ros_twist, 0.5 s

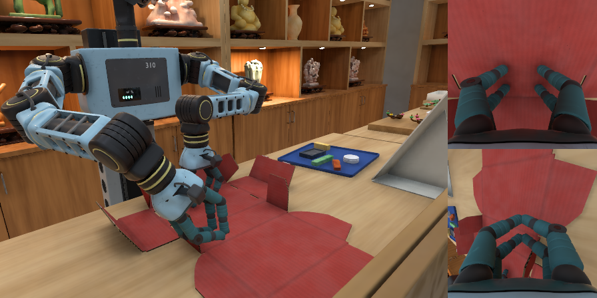R 662 -109 59, 18 58 -79, 15 -82 -56, 0, tips 19 -6 129, 19 4 129, -19 4 129, -19 -6 129. L 451 -9 18, 0 0 -100, 1 -100 0, 44, tips 19 30 132, 19 -30 131, -19 -30 131, -19 30 131. Base. Camera 1047 -365 342, -77 57 -28, 60 80 -4

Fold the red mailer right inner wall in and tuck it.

right_twist: {linear: {x: -0.081, y: -0.002, z: 0.066}, angular: {x: 0.00, y: -0.21, z: -0.01}}
right_gripper: {position: 0.000}
right_thumb: {thumb_x: 0.000, thumb_y: -0.012, thumb_z: 0.009}
right_index: {index_x: 0.000, index_y: 0.022, index_z: 0.015}
right_middle: {middle_x: 0.000, middle_y: 0.023, middle_z: 0.015}
right_ring: {ring_x: 0.000, ring_y: -0.021, ring_z: 0.014}
left_twist: {linear: {x: 0.000, y: 0.000, z: 0.000}, angular: {x: 0.00, y: 0.00, z: 0.00}}
left_gripper: {position: 0.047}
left_thumb: {thumb_x: 0.000, thumb_y: -0.001, thumb_z: -0.002}
left_index: {index_x: 0.000, index_y: 0.000, index_z: 0.000}
left_middle: {middle_x: 0.000, middle_y: 0.000, middle_z: 0.000}
left_ring: {ring_x: 0.000, ring_y: 0.002, ring_z: -0.002}
cmd_vel: {linear: {x: 0.000, y: 0.000}, angular: {z: 0.000}}
